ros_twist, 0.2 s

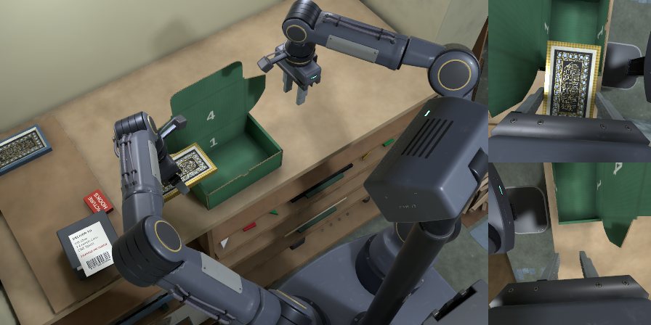R 472 -138 233, 0 0 -100, 100 3 0, 38. L 502 191 122, 0 -26 -97, -100 -3 1, 96. Base. Camera -183 433 1239, 46 -30 -83, -55 -83 -1

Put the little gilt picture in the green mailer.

right_twist: {linear: {x: 0.000, y: -0.002, z: 0.000}, angular: {x: 0.00, y: 0.00, z: 0.00}}
right_gripper: {position: 0.038}
left_twist: {linear: {x: 0.007, y: -0.233, z: 0.001}, angular: {x: 0.01, y: 0.00, z: -0.02}}
left_gripper: {position: 0.091}
cmd_vel: {linear: {x: 0.000, y: 0.000}, angular: {z: 0.00}}
